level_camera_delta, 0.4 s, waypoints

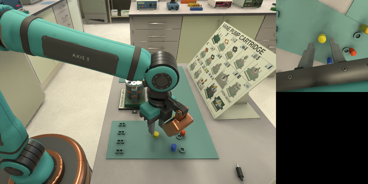R 58 447 362, 0 100 0, 79 0 61, 35. Camera 496, -1 63 78, 100 1 0

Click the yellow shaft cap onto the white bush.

R501532500500500500501
